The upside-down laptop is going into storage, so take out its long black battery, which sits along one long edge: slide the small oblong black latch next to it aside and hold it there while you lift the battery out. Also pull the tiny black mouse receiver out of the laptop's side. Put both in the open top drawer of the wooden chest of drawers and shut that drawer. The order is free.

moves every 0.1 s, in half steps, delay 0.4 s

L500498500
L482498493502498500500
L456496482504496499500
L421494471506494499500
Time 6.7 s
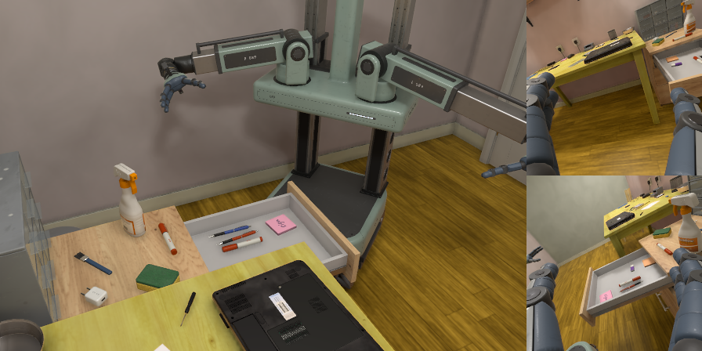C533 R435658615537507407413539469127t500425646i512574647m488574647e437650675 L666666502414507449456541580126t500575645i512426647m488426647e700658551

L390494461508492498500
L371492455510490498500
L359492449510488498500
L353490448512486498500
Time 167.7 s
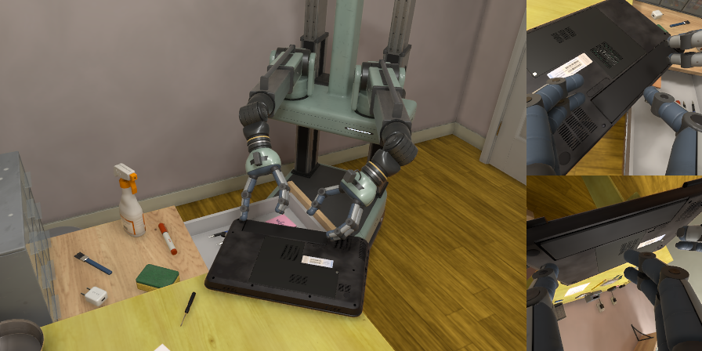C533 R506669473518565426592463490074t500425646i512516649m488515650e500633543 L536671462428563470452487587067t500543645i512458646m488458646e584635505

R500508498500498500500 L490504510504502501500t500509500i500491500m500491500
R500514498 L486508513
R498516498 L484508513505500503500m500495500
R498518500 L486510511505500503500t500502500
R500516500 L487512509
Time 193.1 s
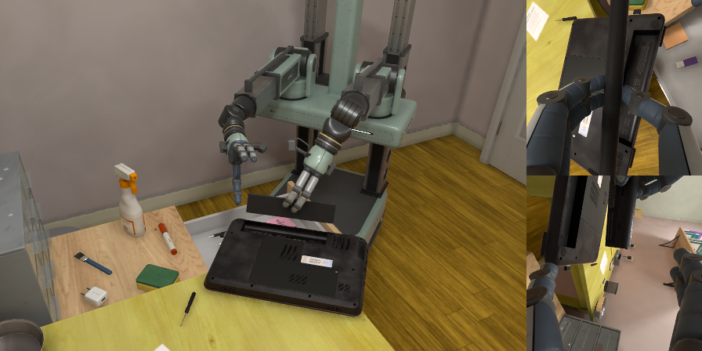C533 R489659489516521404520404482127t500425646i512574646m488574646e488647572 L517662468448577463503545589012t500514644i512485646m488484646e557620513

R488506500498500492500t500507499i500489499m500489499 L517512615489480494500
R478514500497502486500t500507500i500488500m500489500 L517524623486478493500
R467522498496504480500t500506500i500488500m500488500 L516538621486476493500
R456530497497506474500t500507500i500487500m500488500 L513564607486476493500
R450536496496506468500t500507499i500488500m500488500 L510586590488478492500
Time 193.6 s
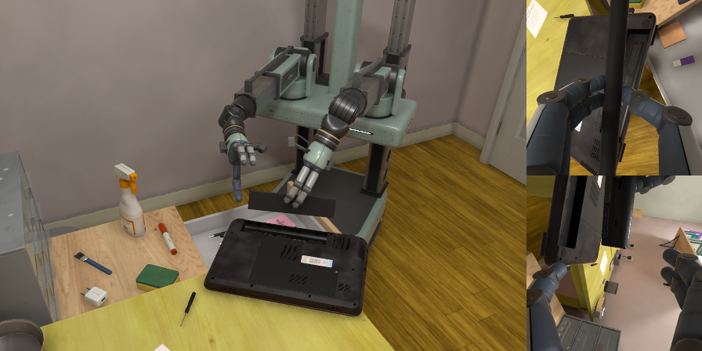C533 R489659489516521404520404482109t500436646i512561647m488562647e488647572 L518662475451577459500547588012t500514644i512485646m488484646e557621523

R446538495495506464500t500508499i500488500m500488500 L504612571488480492500
R444540495495506464500t500508500i500488500m500488500 L501626557491482494500
R442540495495506464500t500509500i500488500m500488500 L499638547491482494500
R444540497495506464500t500510500i500488500m500488500 L498642543491484496500
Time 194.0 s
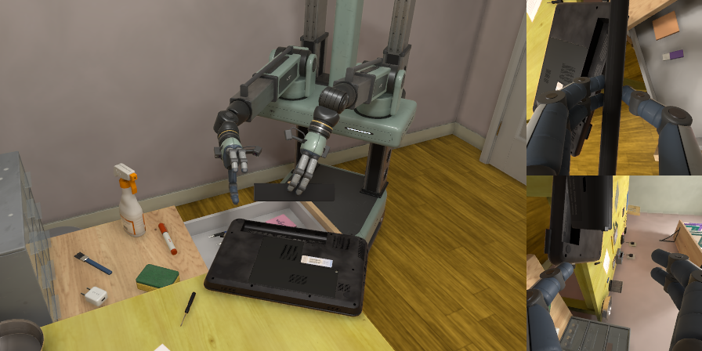C533 R484662489516518403510402484088t500444646i512548646m488549647e484651571 L521669494460575447490554584012t500514644i512485646m488484646e557628548

R444540497495506464500t500509500i500488500m500488500 L500642539491486496500
R446540497495506464500t500512500i500488500m500488500 L499638535493488495500
R446540495495506464500t500512500i500489500m500488500 L501634524495490497500t500467479i500531483m500531484
R448540494495506466500t500512500i500495500m500495500 L499630516
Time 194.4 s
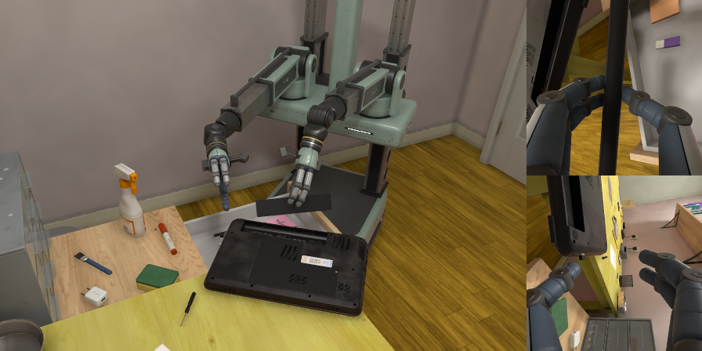C533 R475668488516512402490401486065t500453645i512534647m488535647e476660570 L522688504470573439483559579012t500514644i512485646m488484646e554645562

R460534492496504470500t500512500i500496500m500495500 L500624510
R469530490497504476500t500512500m500497500 L501616506
R483522485t500503499i500496499m500496499 L501602504
R494518483498502492500t500514494i500487495m500486495 L500584502
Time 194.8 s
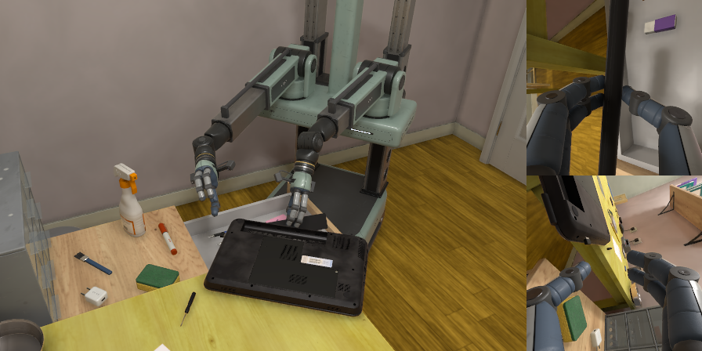C533 R466675487515506401470405490038t500466645i512520647m488522647e469668569 L522712509476571433479563574012t500514644i512485646m488484646e551665569

R504514481t500504499i500497499m500497499 L500564502
R508510480500500498500t500516494i500490496m500490496 L500546502
R510510480t500497503i500506502m500506502 L502532502
R512510477t500503500i500499500m500499500 L502520500
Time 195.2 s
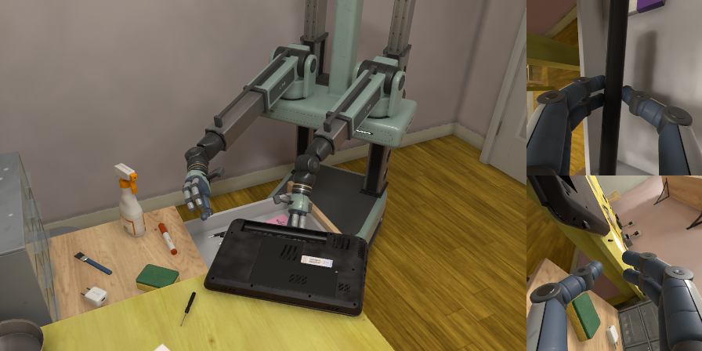C533 R461680486513502401457410492022t500478646i512517647m488517647e464675567 L522730510477570433478564574012t500514644i512485646m488484646e550681570

R512510479t500493504i500508503m500507503
R512508479 L500504502
R511508484
R509506486
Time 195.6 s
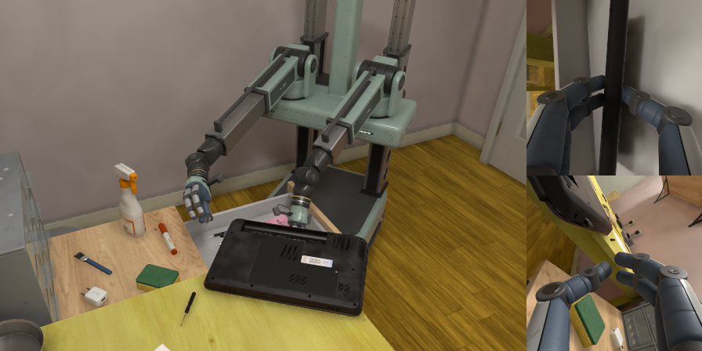C533 R461683482513502401455411493002t500490641i512508643m488509644e465677564 L522741510477570433478564574012t500514644i512485646m488484646e550689570

R504504491
hold
hold
hold
